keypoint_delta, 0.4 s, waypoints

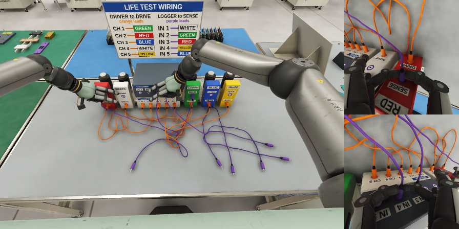R -33 569 540, -46 88 11, -87 -42 -26, 5, tips 0 -14 129, 23 77 146, 0 9 130, -23 78 145. L -352 593 538, 39 88 28, -92 37 10, 6, tips 0 14 129, 23 -78 145, 0 -10 131, -23 -78 145. Base. Head -2 53. Camera 693, 0 80 60, 100 0 0

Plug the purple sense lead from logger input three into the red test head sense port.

R500500499495497500504501503t500516490m500476481r500500500 L501499499507498499496502500t500484489i500500500m500525481r500500500 B501500500
